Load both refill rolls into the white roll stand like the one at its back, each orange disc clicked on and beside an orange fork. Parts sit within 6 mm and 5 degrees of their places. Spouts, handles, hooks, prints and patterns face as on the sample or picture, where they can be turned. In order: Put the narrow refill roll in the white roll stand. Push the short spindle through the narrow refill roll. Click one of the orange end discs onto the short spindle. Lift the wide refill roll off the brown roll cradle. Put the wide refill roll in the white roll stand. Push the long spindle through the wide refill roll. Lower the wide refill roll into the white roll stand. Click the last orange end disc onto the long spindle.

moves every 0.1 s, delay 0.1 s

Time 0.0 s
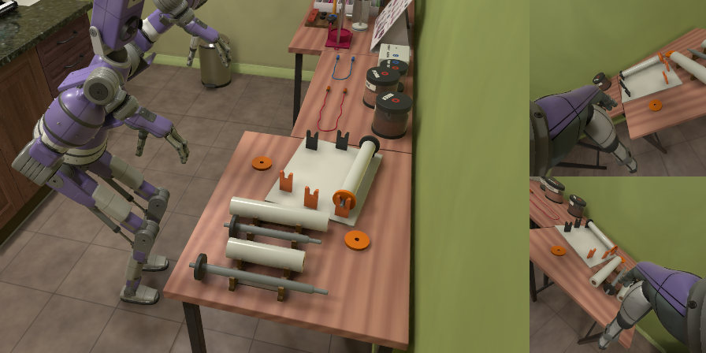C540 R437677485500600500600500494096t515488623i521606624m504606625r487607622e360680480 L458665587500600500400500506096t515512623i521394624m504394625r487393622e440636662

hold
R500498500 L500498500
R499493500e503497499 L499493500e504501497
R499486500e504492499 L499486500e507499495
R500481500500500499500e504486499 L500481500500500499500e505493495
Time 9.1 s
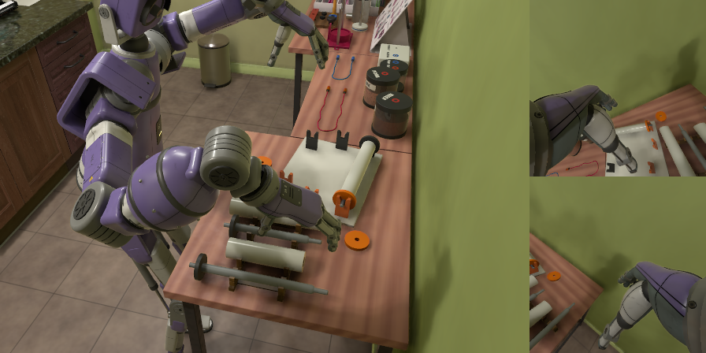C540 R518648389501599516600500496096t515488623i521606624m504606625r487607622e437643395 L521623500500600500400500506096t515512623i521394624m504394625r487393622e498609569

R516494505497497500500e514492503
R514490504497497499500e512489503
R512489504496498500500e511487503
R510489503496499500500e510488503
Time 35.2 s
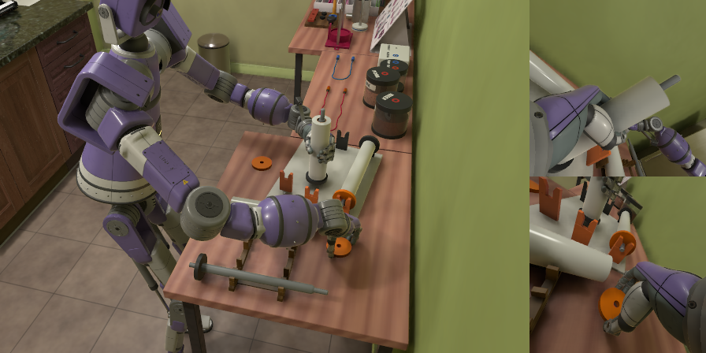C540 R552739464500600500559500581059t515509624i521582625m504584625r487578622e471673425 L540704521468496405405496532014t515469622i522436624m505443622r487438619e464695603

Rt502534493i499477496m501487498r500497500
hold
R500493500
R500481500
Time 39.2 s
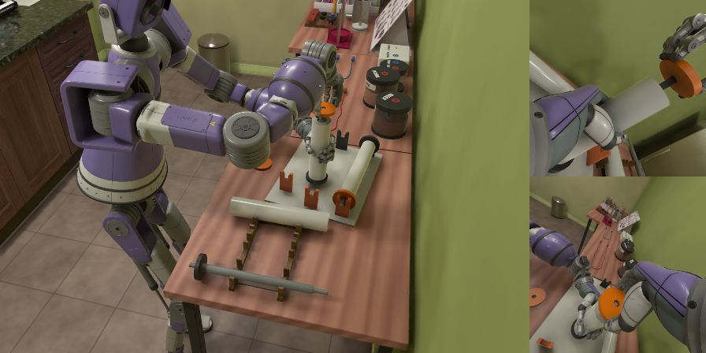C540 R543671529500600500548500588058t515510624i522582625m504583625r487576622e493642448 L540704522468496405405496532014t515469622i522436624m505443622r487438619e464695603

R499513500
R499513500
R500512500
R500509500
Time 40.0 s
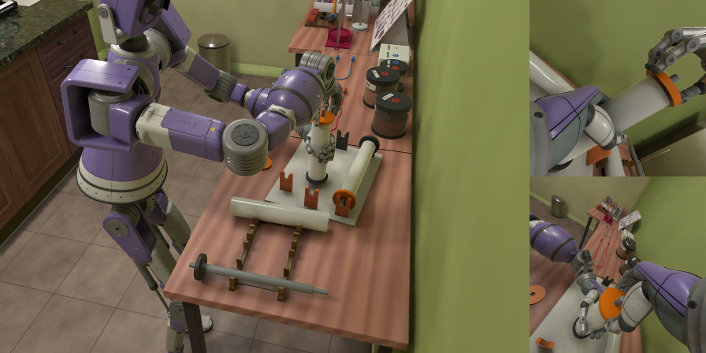C540 R542677529500600501548500588058t515509624i521581625m504582625r487574621e493646447 L539704521468496405405496532014t516469622i522436624m505443622r487438619e464695603

Rr500499500
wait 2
Lt504479493i498516495m500502498r501503499
hold
R500507499
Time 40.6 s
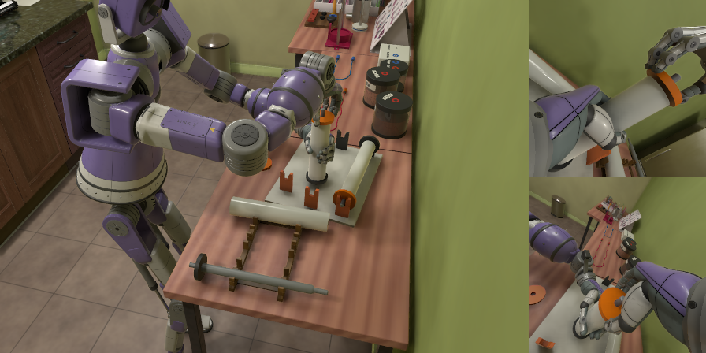C540 R542677529500600501547499588058t514509624i521581625m504582624r487574621e493646447 L539704521468496405405496532014t516469622i521436623m505444621r488438619e464695603

R500502499
R500499499 L501499500500500500500
R500496499
R500496500
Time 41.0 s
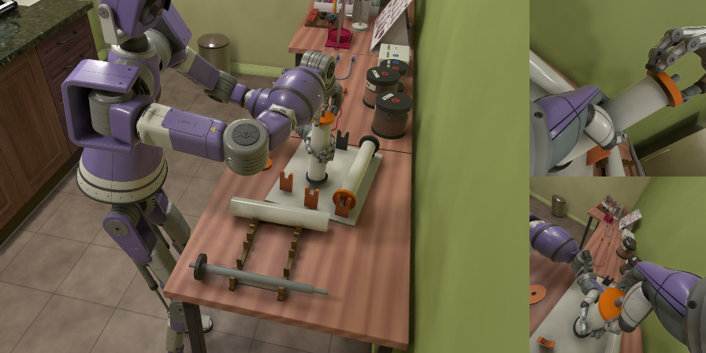C540 R542677529499600500547501588058t514509624i522581625m504582625r487574622e493646447 L540704521468496405405496532014t516469622i520436623m505444621r488438619e465695603

R500496500 Lt502479493m500500501
hold
hold
R500501500t502527496i499484498m500492499
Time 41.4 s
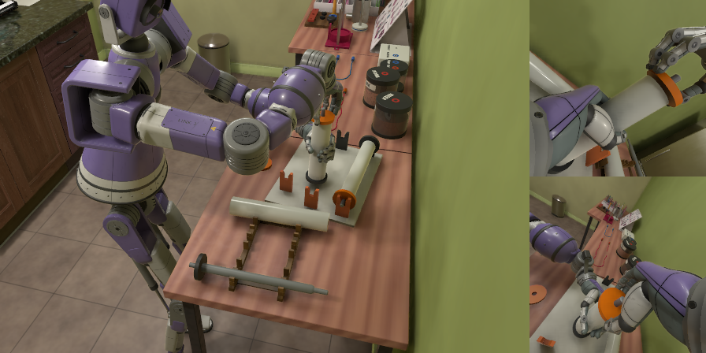C540 R543676529499600500548500588058t514509624i522581625m504582625r487574622e493646447 L540704521468496405405497532014t516469622i520436623m505443622r488438619e465695603

R500503500t501509500i500495500m500497500
R500503500t500499500i500501500m500501500r500501500
Rt500499500i500501500r500502500
Rt500499500i500502500m500502500r500503500
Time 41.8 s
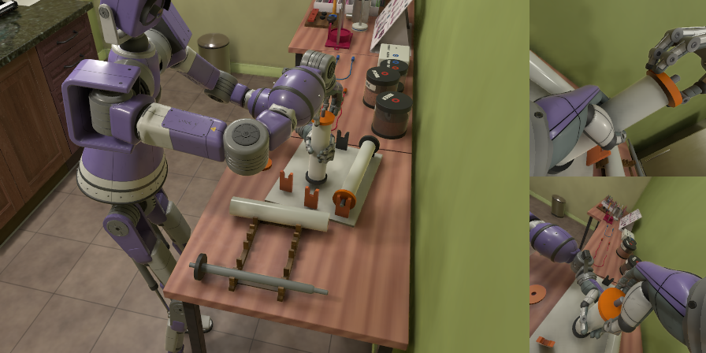C540 R543677529499600500548500588061t515507624i522583625m503583625r487575622e493646447 L540704521468496405405496532014t516469622i520436623m505443622r488438619e464695603

R499499500t500499500i500502500m500502500r500503500
R499489499t500495500i500505500m500506500r500507500e501491499
R499477497t500492500i500510500m501510500r500516500e501485498
R498469486500503500500t500492500i499510500m501510500r500517500e497483490 L500498500
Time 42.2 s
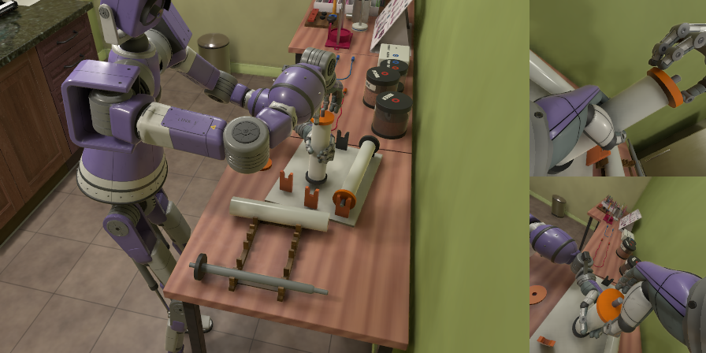C540 R542671528499600500548501588077t515500624i522592625m504592625r487588622e493643447 L540704521468496405405496532014t515469622i520436623m505443622r488438619e464695603

R495467472500505500500t500496500i499506500m500505500e493484479 L500497500
R492476459500507500500e486490467 L500492500m500502499
R491491450500509500500e481499460 L499489500501500500500
R491503447500510500500e476505457 L499484502503500498500
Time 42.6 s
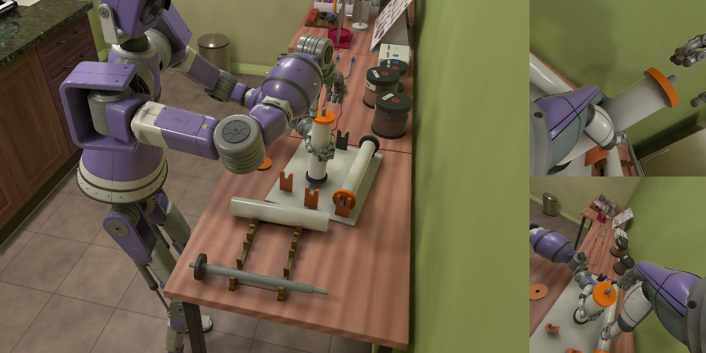C540 R540662513500600500556500583083t515498624i521595625m504595625r487596622e488638434 L540701522468496405405496532013t515469622i520436623m505444622r488438619e465694604

R491513447500510501500e473509459 L498485504507501497500
R491516449500509500500e471509462 L498485506511501496500
R491517449500509500500 L497485508514500495500
R491518453500508501500 L496489509516500494500
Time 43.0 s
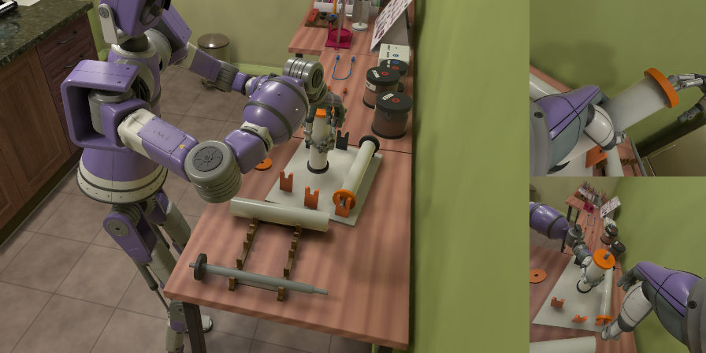C540 R536668491500600501567499574083t515498624i521595625m504595625r487596622e475642417 L539696524468511406405497532013t515469622i520436623m505444622r488438619e466686612

R492518454499508501500 L496490510517501493500
R493517460499507500500 L495494510517501493500
R494516465500507500500 L495497510518501493500
R494514468500506500500 L496500510518501493500
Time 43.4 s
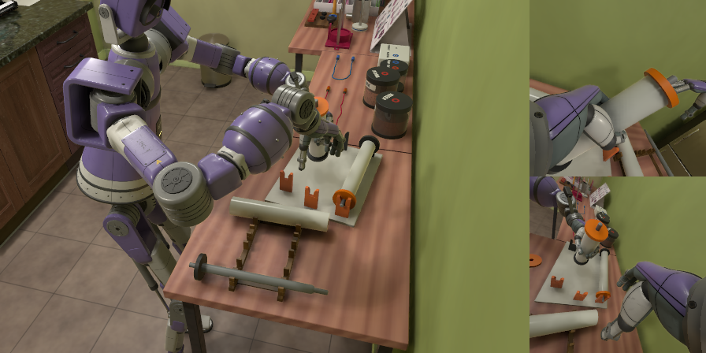C540 R533676473500600500575500566083t515498624i521595625m504595625r487596622e463645407 L537694528469538412405498532013t515469622i520436623m505444622r488438619e468675621

R495514472500505500500 L496502510518501493500
R496513475500504500500 L495504510518501493500
R496511478500504500500 L495504509519501493500
R496509482500504500500 L495504509518501493500
